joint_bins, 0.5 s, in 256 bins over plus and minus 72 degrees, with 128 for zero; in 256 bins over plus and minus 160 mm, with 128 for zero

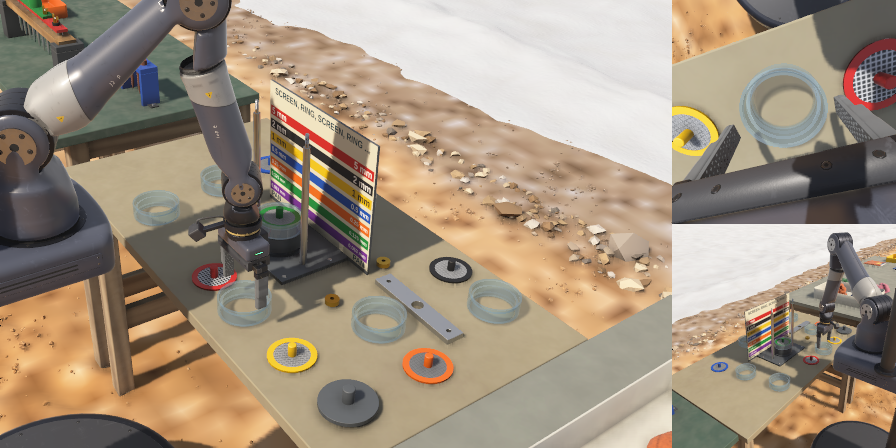R joints 26 57 107 1 15 -27, 377 -156 63, 1 0 -100, -1 100 0, 110. Torso joints 581. Base. Camera -227 -1226 975, 51 67 -53, 81 -58 5

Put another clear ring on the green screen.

128 138 124 128 122 128 255 128 128 128 128
